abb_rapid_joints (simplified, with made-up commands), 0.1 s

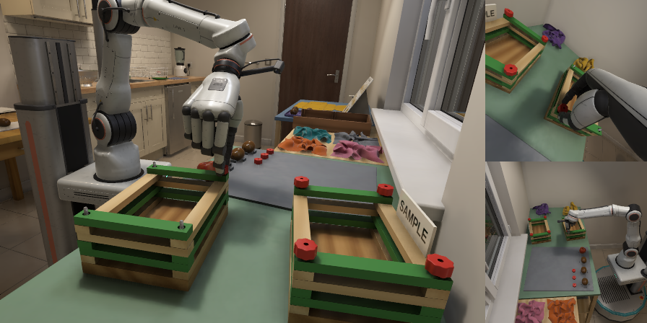R joints 21 7 98 -61 80 63, 529 -310 131, -1 0 -100, -6 -100 0, 9, tips 19 46 177, 24 90 179, 9 63 98, -14 59 88, -31 58 80. Torso joints 348. Base. Camera 689 -908 347, -18 93 -32, 98 20 4
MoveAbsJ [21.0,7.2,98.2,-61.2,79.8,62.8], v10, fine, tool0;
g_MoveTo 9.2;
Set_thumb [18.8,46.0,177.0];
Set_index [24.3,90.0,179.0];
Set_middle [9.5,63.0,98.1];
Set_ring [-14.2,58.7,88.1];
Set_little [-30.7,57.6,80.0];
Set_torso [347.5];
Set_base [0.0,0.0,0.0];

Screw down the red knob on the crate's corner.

MoveAbsJ [21.0,7.3,98.1,-61.1,79.9,62.7], v10, fine, tool0;
g_MoveTo 6.8;
Set_thumb [21.0,45.5,176.0];
Set_index [21.5,89.9,177.9];
Set_middle [9.5,63.0,97.3];
Set_ring [-14.2,58.7,88.2];
Set_little [-30.2,57.6,80.0];
Set_base [0.0,-0.1,0.0];
